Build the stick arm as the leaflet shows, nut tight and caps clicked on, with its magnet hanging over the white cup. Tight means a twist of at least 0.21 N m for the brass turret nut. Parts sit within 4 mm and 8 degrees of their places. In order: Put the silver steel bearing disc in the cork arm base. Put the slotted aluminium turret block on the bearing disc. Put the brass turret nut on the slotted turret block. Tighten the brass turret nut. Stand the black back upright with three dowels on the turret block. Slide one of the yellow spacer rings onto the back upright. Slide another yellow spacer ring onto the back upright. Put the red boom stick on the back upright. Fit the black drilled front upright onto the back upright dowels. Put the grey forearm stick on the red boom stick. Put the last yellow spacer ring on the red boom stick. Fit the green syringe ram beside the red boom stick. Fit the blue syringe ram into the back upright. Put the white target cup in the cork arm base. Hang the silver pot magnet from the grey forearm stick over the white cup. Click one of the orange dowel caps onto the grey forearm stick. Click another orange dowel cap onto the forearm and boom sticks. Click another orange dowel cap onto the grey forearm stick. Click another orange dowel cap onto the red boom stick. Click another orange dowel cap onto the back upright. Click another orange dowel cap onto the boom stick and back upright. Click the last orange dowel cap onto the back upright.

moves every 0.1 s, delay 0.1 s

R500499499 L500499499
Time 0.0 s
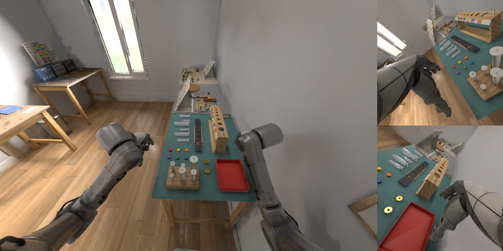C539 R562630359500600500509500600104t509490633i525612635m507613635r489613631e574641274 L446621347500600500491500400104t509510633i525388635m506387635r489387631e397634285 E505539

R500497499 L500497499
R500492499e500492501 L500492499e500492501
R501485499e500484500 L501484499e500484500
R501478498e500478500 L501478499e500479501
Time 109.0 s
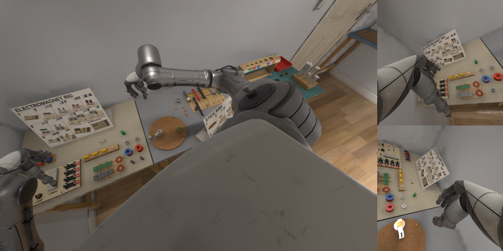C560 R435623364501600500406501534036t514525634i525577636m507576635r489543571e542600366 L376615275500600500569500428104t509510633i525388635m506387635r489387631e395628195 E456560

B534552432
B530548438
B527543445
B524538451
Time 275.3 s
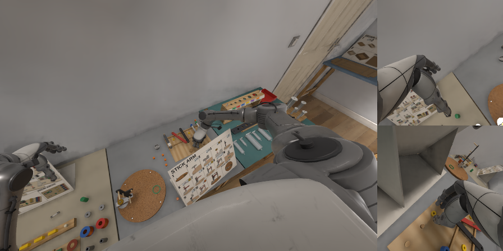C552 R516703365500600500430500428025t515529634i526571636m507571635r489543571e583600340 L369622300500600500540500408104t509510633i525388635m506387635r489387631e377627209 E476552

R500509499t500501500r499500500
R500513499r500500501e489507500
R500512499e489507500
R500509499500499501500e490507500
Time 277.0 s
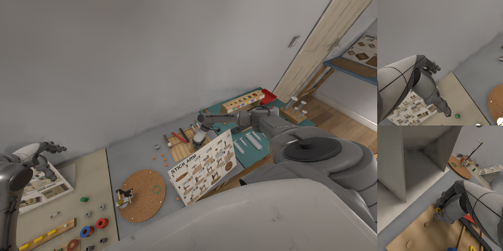C552 R515710365500600500431500427010t516536635i526562637m507561636r489543572e578605339 L369622300500600500540500408104t509510633i525388635m506387635r489387631e377627209 E476552

R500496499t501513496
R500491499t501511496r500500497
R500484499t501511497i499494498r500500497
R500479499t501511497m499495498r500500497
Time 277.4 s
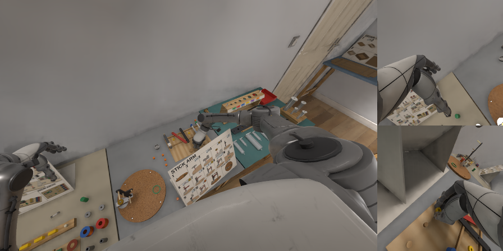C552 R515709365500600500431500427008t516537634i526561636m507561635r489544569e579604339 L369622300500600499540500408104t509510633i525388635m506387635r489387631e377627209 E476552

R501484499t501511497r500500497
R501493499t501512497i499493498r500500497
Rt501513496r500501497
Rt501513496m500494497r500501497
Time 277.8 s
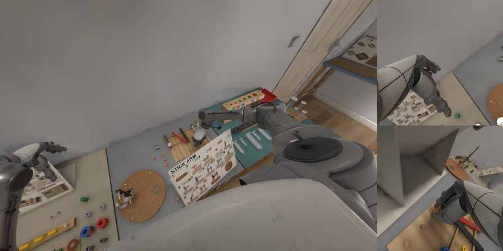C552 R516703365500600500431500427007t516538634i526561636m506561635r489544565e582600340 L369622300500600500540500408104t509510633i525388635m506387635r489387631e377627209 E476552

Rt500512496
Rt500511496m500492496r500501498
Rt500511496
R500499499t500512496m500493497r500501499
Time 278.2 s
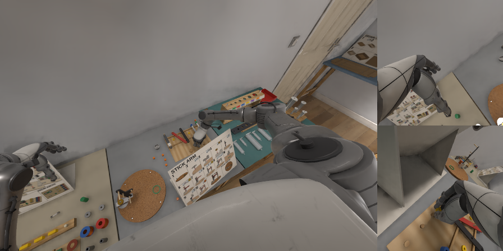C552 R516703365500600500431500427005t517539634i526559635m506561635r489545562e582600340 L369622300500600499540500408104t509510633i525388635m506387635r489387631e377627209 E476552

R500497499t500512496r500501499 L501500499500501500500t500499500i500501500m500501500r500501500
R496485499502499500500t500512496i498495498 L502502500500507499500t501495501i500505501m500505500r500505500
R492471499503499501500t500512496 L503506501499513498500t501492501i500508501m500508500r500508500
R480463499503497500500t500512496e501480511 L504509501499517497500t502490500i500510500m500510500r500510500
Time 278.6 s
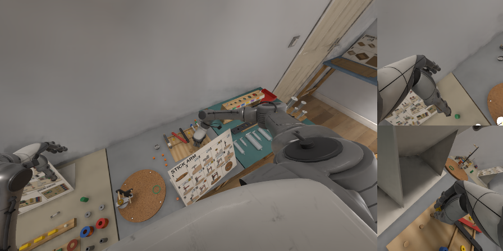C552 R515701365500600501432500427006t517538634i526560636m507561635r489546560e583599340 L369623300500600499536499407103t509508633i525390635m506389635r489388631e377627208 E476552

R468463500503495499500t500513496i498493497e487482516 L504511501499518497500t502490500i500510500m500511500r500511500
R460465501501494497500t500513496e475486518 L504512502499518497500t502490500i500509500m500511500r500511500
R456468500500494496500t500513496e467490518 L505513502499518497500t502490500i500510500m500511500r500511500
R456471496501495498500t500513496e468491515 L507513501499518497500t502490500i500510500m500511500r500511500
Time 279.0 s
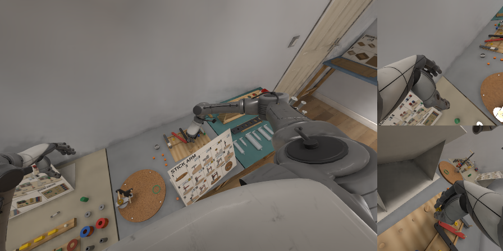C552 R503685366501600505437504423007t517538634i526561635m507561635r489546560e580591346 L371627301504600496511496401077t511496634i525402636m506402635r489402631e374625206 E476552

R457472490503495500500t500513496 L509514500499517497500t502489500i500510500m500511500r500511500
R460472480506495502500t500513496 L513515499500517497500t502490500i500510500m500511500r500511500
R464473472508495505500t500513496 L516517497500518497500t502490500i500510500m500511500r500511500
R467475467510496508500t500513496 L519519495500518497500t501491500i500511499m500511500r500511500
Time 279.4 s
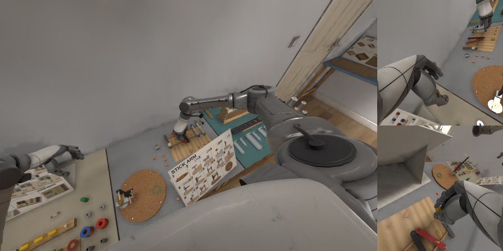C552 R484674362502600509443509419007t516538634i526561635m507561635r489546560e570587351 L375634302506600493484494401051t513483634i525415636m506416635r489416631e374624204 E476552

R470477463512497510500t500513496 L523521494500518498500t501491500i500511499m500511500r500511500
R473479459512497511500t500513496 L526523493500518498500t501491500i500511500m500511500r500511500e506507499
R475481457513497512500t500513496 L527524493500518497500t502491500i500511500m500505500r500505500e507507500
R477483456513497512500t500513496 L527522493499517497500t501491500i500504500m500505500r500505500e506505501
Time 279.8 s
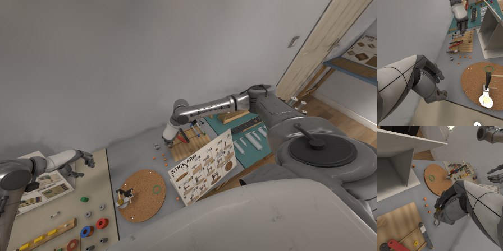C552 R470663348489596526446516418007t516538634i526561635m507561635r489546560e570588351 L384643300507599491458495410027t515472634i525429635m506430635r489430631e376625202 E476552

R479484456513497513500t499513496 L525521494499517497500t500497500i500504500m500504500r500503500e504503504
R481486456514497513500t499513496 L523520495499518497500t500497500r500503500
R482487456514498513500t499513496 L521518496499518497500t500498499i500503499m500501499
R482488455514498513500t499514496 L520516496499518497500t501490497i499506498m500503499
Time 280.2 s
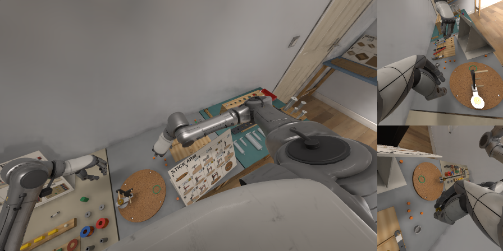C552 R459656330472586543446523419007t516538634i526561635m507561635r489546560e570600345 L395653297509599487435496424014t516465634i525435636m506436636r489435631e377627203 E476552

R482490455514498513500t499514495 L520515495499517496500t500499500i500500501m501500500
R481492454515499513500t499514495 L521514489499517496500t500497500i500501500m500501500
R481494453515500512500t499514495 L522511483499516497500t500493498i499504498m500502499
R482497453515500512500t499513496 L519506480499511498500t500502501i500499500m500499500
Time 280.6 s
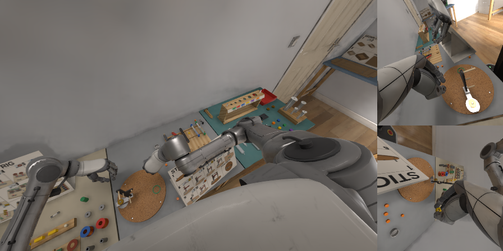C552 R450651312456568558442528423007t517538634i526561635m507561635r489546560e564619332 L403660294510598483417499444008t517461633i525437636m507437635r489435631e377627206 E476552

R482501452516500511500t499513496 L514502480500505499500e505503490
R481505450516502511500t499513496 L508500487m500498501
R481509450516503510500t499513496 L504499495
R482515451516504509500t499513496 L501499499499500500500
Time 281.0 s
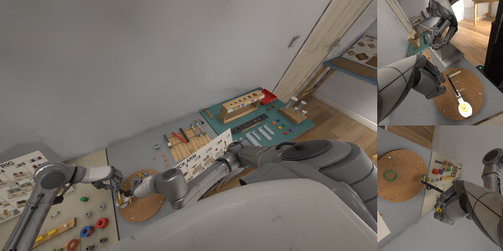C552 R441650293448546572436535431007t516538634i526561635m507561635r489546560e555637311 L409662287510598482412500453009t516462634i525437635m507436635r489435631e379628202 E476552

R483520452515505508500t499513496
R483523454515505508500t499514495
R482525458516505508500t499514495
R480523472515505508500t499514495
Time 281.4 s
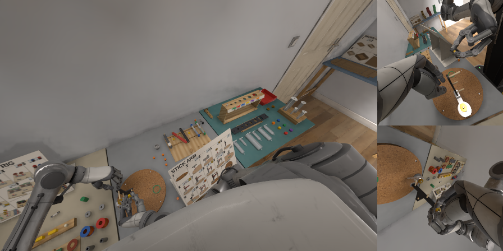C552 R433656273450522584427540445007t516538634i526561635m507561635r489546560e547647287 L409662287510598481412500453010t516463634i525437635m507436635r489435631e379627203 E476552

R479519488514503507500t498513496
R483512505509501504500t498513496
R488505516t498513496e488496512
R495500514t498513496
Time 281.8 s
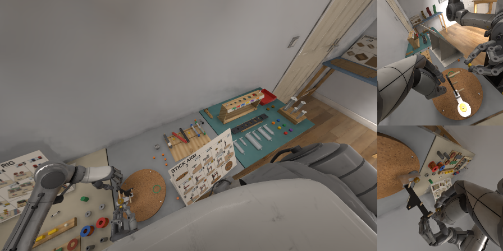C552 R424663268454500589420542458007t516538634i526561635m507561635r489546560e537648280 L410662288510598481412500453010t516463634i525437635m507436635r489435631e379627203 E476552

Rt498513496
Rt498513496
R501500499t498514495
Rt498514495
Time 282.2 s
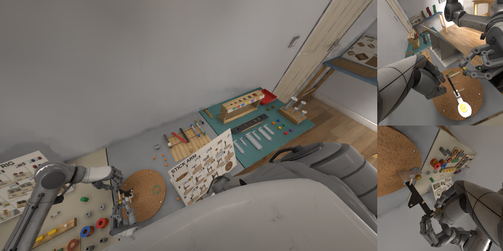C552 R423663270453501588420542457007t516538634i526561635m507561635r489546560e537647281 L410662287510598481412500453010t516463634i525437635m507436635r489435631e379628202 E476552

Rt498514495
Rt498513496
Rt498513496
Rt498513496
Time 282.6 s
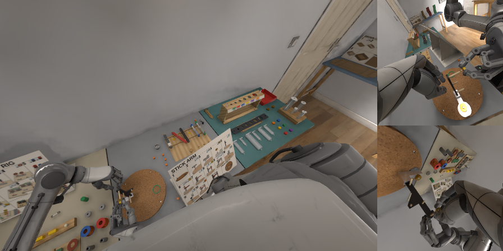C552 R422664270453501588420542457007t517538634i526561635m507561635r489546560e537647281 L409662287510598481412500453010t516463634i525437635m507436635r489435631e379628203 E476552

Rt498513496
Rt498513496i499493498 L501499500
R502499500t498514496 L501500501
Rt498513496
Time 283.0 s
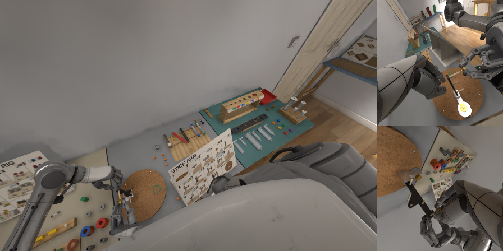C552 R422664270453501588420543457007t516538634i526561636m507561635r489546560e536647281 L409662288510598481412500453010t516463634i525437635m507436635r489435631e379628203 E476552

Rt498513495 L502499500
Rt497513495
Rt497513495
R501500501501500501500t497513496 L502499498
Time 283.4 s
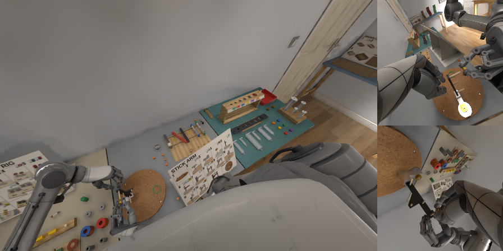C552 R423664270453501588420543457006t517538634i527561636m507561635r489546560e537647281 L410662288510598481412500453010t516463634i525437635m507436635r489435631e379628203 E476552

R499499504t497513496 L504499495
R498499506t497513496 L504499494
R499499504t497513496 L503499496
R500500502t497513495
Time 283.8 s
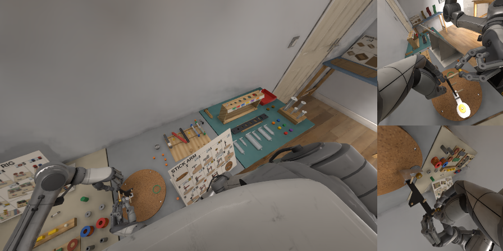C552 R422663272453499588420542458006t517538634i527561636m507561635r489546560e536647282 L410662286510598481412500453010t516463634i525437635m507436635r489435631e379628202 E476552

Rt497513495
R501500500t497513495
R500500499t497513496
R500499499t497513496
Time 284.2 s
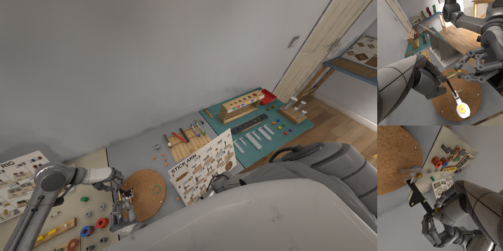C552 R421664273453500588420542458006t517538633i527561636m507561635r489546560e536647282 L410662286510598481412500453010t516463634i525437635m507436635r489435631e379628201 E476552

R500498499t497513496
R501497500t497513496
Rt497513496
R503499501t497513496
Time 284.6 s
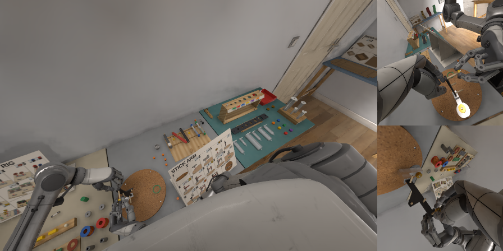C552 R421663273453500588420542458006t517538634i527561636m507561635r489546560e536647282 L410662286510598481412500453010t516463634i525437635m507436635r489435631e379628201 E476552

R503500501t497513496
R502500501t497513496
R501501500t497513496
R500500500t497513496
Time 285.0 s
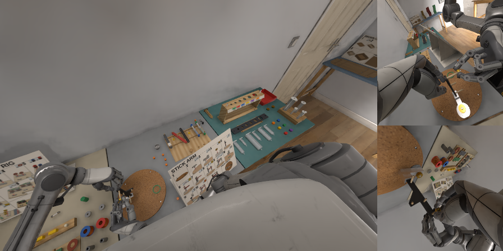C552 R421664273453500588420542458006t517538634i527561636m507561635r489546560e536647283 L410662286510598481412500453010t516463634i525436635m507436635r489435631e379628201 E476552

Rt497513496 Li500499500
R500499500t497513495i498493497
Rt497513495 Li501499500
R501499501t497513495
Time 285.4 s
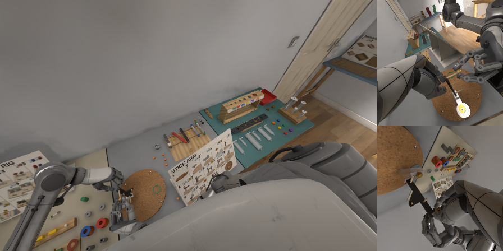C552 R421664273453500588420542458006t516538634i526560635m507561635r489546560e536647283 L410662286510598481412500453011t516463634i524436635m507436635r489435631e379628201 E476552

Rt497513496
R501499500t497513496
Rt497513496
Rt497513496 Li499500500
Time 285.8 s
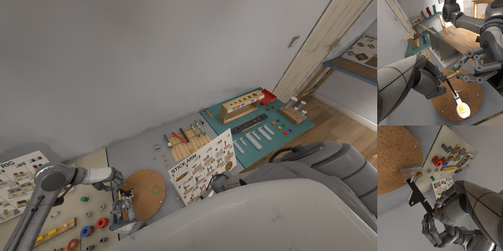C552 R421664273453500588420542458007t516538634i526560635m507560635r489546560e536647283 L410662286510598481412500453011t516463634i525436635m507436635r489435631e379628201 E476552

Rt497513496
Rt497513496
R501499501t497513496
R499499504t497513496
R497499506t497513496
R497499507t497513496
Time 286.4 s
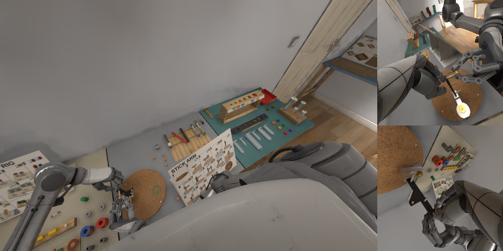C552 R420664275453500588420542458007t516538634i526560635m507560635r489546560e536647283 L410662286510598481412500453011t516463634i524435635m507436635r489435631e379628201 E476552

R497499508t497513496
R498499508t497513496
R498499505t498507498i499496499m500497499
R500499502t500501500i500499500m500499500
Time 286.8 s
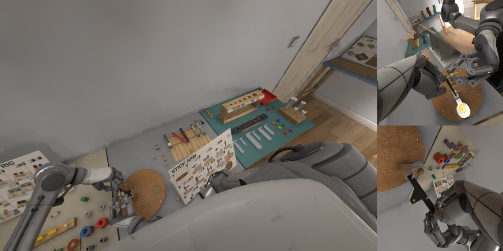C552 R419663278453500588420542458007t516538634i526560635m507561635r489546560e535646285 L410662286510598481412500453011t516463634i524436635m507436635r489435631e379628201 E476552

R501499500t500499500i500501500m500501500
hold
Rt500499499i500501499m500501499
Ri500501500m500501500
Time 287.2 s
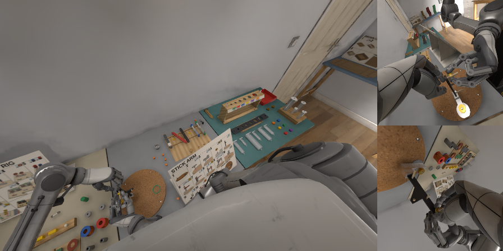C552 R418663278453500588420542458010t516536634i527562636m507562635r489546560e535646286 L410662286510598481412500453011t516463634i524436635m507436635r489435631e379628201 E476552

Rt499496500i500505500m500505500
Rt499494500i499510500m500510500r500498505
Ri499508500m500508500r500497507
Rt500498500i499504500m500504500r500497507
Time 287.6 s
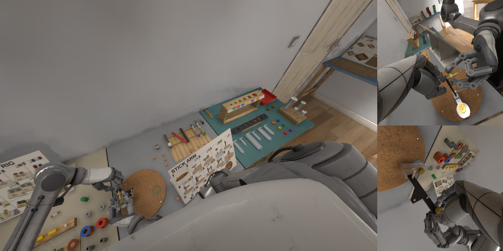C552 R418663278453500588420542458024t515531634i526570635m507570635r489544564e535646285 L410662286510598481412500453011t516463634i524436635m507436635r489435631e379628201 E476552

R503499497r500499506
R505500493r500500504
R507498491
R507494493
